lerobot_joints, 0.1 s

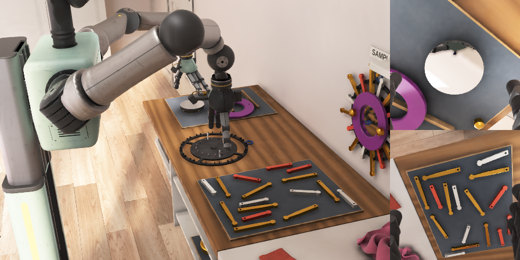R joints 126 20 -115 109 -69 28 87, 479 -74 269, 0 0 -100, 0 100 0, 126, tips 0 -75 145, 23 74 147, 0 74 147, -23 74 147. L joints 102 70 -121 50 -77 16 21, 456 709 114, 1 0 -100, -64 77 -1, 126, tips 0 73 145, 23 -103 129, 0 -72 147, -23 -103 129. Torso joints 706. Base. Camera 261 -1416 939, 9 90 -43, 99 -12 -4
{"right_j1.pos": 126.0, "right_j2.pos": 20.5, "right_j3.pos": -114.5, "right_j4.pos": 109.4, "right_j5.pos": -68.6, "right_j6.pos": 28.0, "right_j7.pos": 87.0, "right_grip.pos": 100, "right_thumb_x.pos": 0.0, "right_thumb_y.pos": -75.3, "right_thumb_z.pos": 145.1, "right_index_x.pos": 23.0, "right_index_y.pos": 73.6, "right_index_z.pos": 146.7, "right_middle_x.pos": 0.0, "right_middle_y.pos": 73.6, "right_middle_z.pos": 146.7, "right_ring_x.pos": -23.0, "right_ring_y.pos": 73.6, "right_ring_z.pos": 146.7, "left_j1.pos": 102.1, "left_j2.pos": 70.1, "left_j3.pos": -120.8, "left_j4.pos": 50.2, "left_j5.pos": -76.8, "left_j6.pos": 15.8, "left_j7.pos": 20.5, "left_grip.pos": 100, "left_thumb_x.pos": 0.0, "left_thumb_y.pos": 73.1, "left_thumb_z.pos": 144.9, "left_index_x.pos": 23.0, "left_index_y.pos": -102.7, "left_index_z.pos": 129.2, "left_middle_x.pos": 0.0, "left_middle_y.pos": -72.0, "left_middle_z.pos": 146.5, "left_ring_x.pos": -23.0, "left_ring_y.pos": -102.7, "left_ring_z.pos": 129.2, "t1.pos": 706.4, "forward.pos": 0.0, "left.pos": 0.0, "turn_left.pos": 0.0}

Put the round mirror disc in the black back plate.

{"right_j1.pos": 126.0, "right_j2.pos": 20.4, "right_j3.pos": -114.6, "right_j4.pos": 109.3, "right_j5.pos": -68.6, "right_j6.pos": 28.0, "right_j7.pos": 86.9, "right_grip.pos": 100, "right_thumb_x.pos": 0.0, "right_thumb_y.pos": -75.3, "right_thumb_z.pos": 145.1, "right_index_x.pos": 23.0, "right_index_y.pos": 73.6, "right_index_z.pos": 146.8, "right_middle_x.pos": 0.0, "right_middle_y.pos": 73.6, "right_middle_z.pos": 146.8, "right_ring_x.pos": -23.0, "right_ring_y.pos": 73.6, "right_ring_z.pos": 146.8, "left_j1.pos": 100.7, "left_j2.pos": 69.1, "left_j3.pos": -120.9, "left_j4.pos": 48.5, "left_j5.pos": -75.7, "left_j6.pos": 16.9, "left_j7.pos": 20.2, "left_grip.pos": 100, "left_thumb_x.pos": 0.0, "left_thumb_y.pos": 73.7, "left_thumb_z.pos": 144.7, "left_index_x.pos": 23.0, "left_index_y.pos": -102.5, "left_index_z.pos": 129.4, "left_middle_x.pos": 0.0, "left_middle_y.pos": -72.4, "left_middle_z.pos": 146.4, "left_ring_x.pos": -23.0, "left_ring_y.pos": -102.5, "left_ring_z.pos": 129.4, "t1.pos": 706.2, "forward.pos": 0.0, "left.pos": 0.0, "turn_left.pos": 0.0}
